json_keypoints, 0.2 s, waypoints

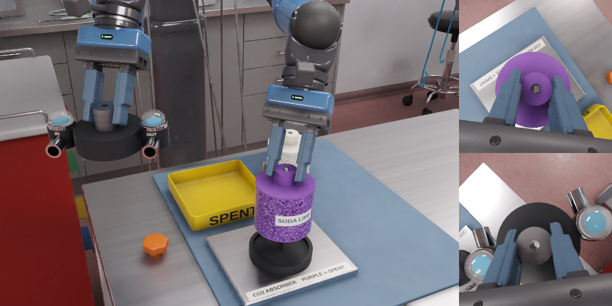R 559 -341 263, 41 -32 -86, -62 -78 0, 35. L 687 -110 180, 37 -39 -84, -73 -68 0, 33. Base. Camera 1210 -449 555, -79 37 -49, 42 91 0
{"right": {"points": [510.1, -302.7, 365.7, 576.0, -319.5, 263.1, 541.9, -362.6, 262.9]}, "left": {"points": [643.3, -62.8, 280.9, 667.6, -128.3, 179.8, 706.7, -91.9, 179.7]}, "base": [0.0, 0.0, 0.000]}

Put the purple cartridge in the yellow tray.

{"right": {"points": [508.0, -301.8, 367.8, 570.7, -323.1, 265.3, 543.6, -357.3, 265.2]}, "left": {"points": [641.6, -62.4, 403.7, 672.0, -123.4, 303.0, 700.5, -96.8, 303.1]}, "base": [0.5, -0.2, 0.000]}
